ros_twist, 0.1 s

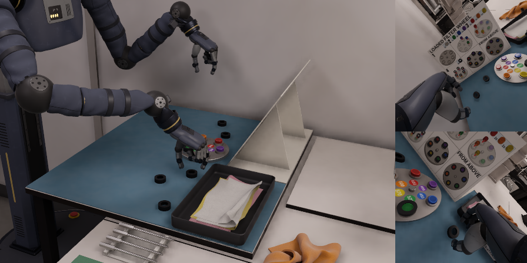R 598 -55 38, 0 0 -100, 93 36 0, 30, tips 15 15 125, 15 78 125, 6 43 74, -10 41 66, -22 39 60. L 475 327 209, 0 0 -100, -100 -1 0, 27, tips 15 -18 125, 15 -76 126, 6 -43 74, -10 -40 66, -22 -39 59. Base. Camera 1059 -1116 670, -35 84 -41, 92 40 2

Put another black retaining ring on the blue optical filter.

right_twist: {linear: {x: 0.000, y: 0.000, z: 0.000}, angular: {x: 0.00, y: 0.00, z: 0.00}}
right_gripper: {position: 0.030}
right_thumb: {thumb_x: 0.000, thumb_y: 0.000, thumb_z: 0.000}
right_index: {index_x: 0.000, index_y: 0.000, index_z: 0.000}
right_middle: {middle_x: 0.000, middle_y: 0.000, middle_z: 0.000}
right_ring: {ring_x: 0.000, ring_y: 0.000, ring_z: 0.000}
right_little: {little_x: 0.000, little_y: 0.000, little_z: 0.000}
left_twist: {linear: {x: 0.000, y: 0.000, z: 0.000}, angular: {x: 0.00, y: 0.00, z: 0.00}}
left_gripper: {position: 0.027}
left_thumb: {thumb_x: 0.000, thumb_y: 0.000, thumb_z: 0.000}
left_index: {index_x: 0.000, index_y: 0.000, index_z: 0.000}
left_middle: {middle_x: 0.000, middle_y: 0.000, middle_z: 0.000}
left_ring: {ring_x: 0.000, ring_y: 0.000, ring_z: 0.000}
left_little: {little_x: 0.000, little_y: 0.000, little_z: 0.000}
cmd_vel: {linear: {x: 0.000, y: 0.000}, angular: {z: 0.00}}
